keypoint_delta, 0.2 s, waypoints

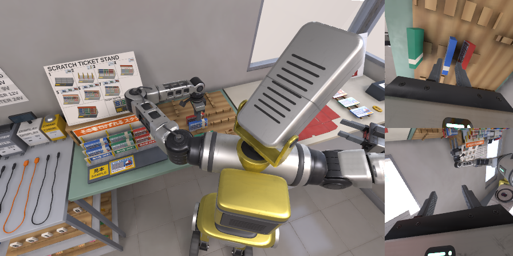R 560 557 475, -83 0 55, -55 1 -83, 60. L 3 737 736, 0 100 1, -31 -1 95, 31. Base. Camera 852, -2 75 66, 100 3 0

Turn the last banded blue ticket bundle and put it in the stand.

R500500500 L499506500501500500501500499 B500500500
